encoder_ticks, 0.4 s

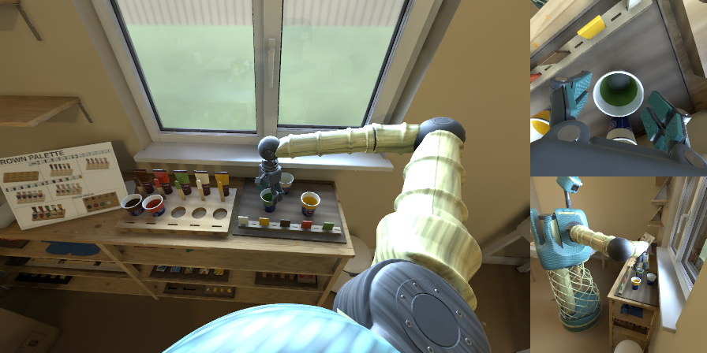R joints 99 77 68 120 85 78 -47, 585 -423 107, 0 0 -100, 100 1 0, 91. Torso joints 667. Base. Head -37 42. Camera 117 -51 743, 60 -44 -67, -60 -80 0
3178,2919,2817,3418,3015,2933,1517,91,667,0,0,2048,1631,2525

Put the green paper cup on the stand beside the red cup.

3167,2915,2806,3413,3003,2914,1519,91,668,0,0,2048,1632,2525
